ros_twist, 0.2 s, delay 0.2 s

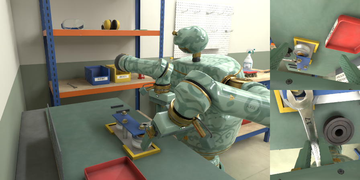R 360 78 110, -2 0 -100, 12 -99 0, 17. L 513 300 159, -2 -56 -83, 100 -3 0, 110. Base. Camera 822 716 446, -45 -85 -26, -88 47 0

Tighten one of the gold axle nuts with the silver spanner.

right_twist: {linear: {x: 0.025, y: 0.009, z: -0.004}, angular: {x: 0.00, y: 0.00, z: 0.00}}
right_gripper: {position: 0.000}
left_twist: {linear: {x: 0.000, y: 0.000, z: 0.000}, angular: {x: 0.00, y: 0.00, z: 0.00}}
left_gripper: {position: 0.110}
cmd_vel: {linear: {x: 0.000, y: 0.000}, angular: {z: 0.00}}
